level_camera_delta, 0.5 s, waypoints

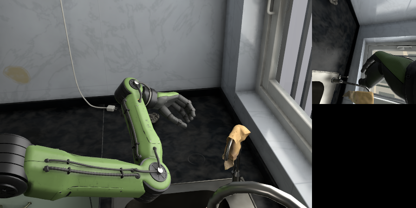R 77 626 953, 69 64 -32, 45 -4 89, 20, tips 15 29 125, 21 64 125, 4 65 125, -12 65 122. Camera 883, -1 51 86, 100 3 0

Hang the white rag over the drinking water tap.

done
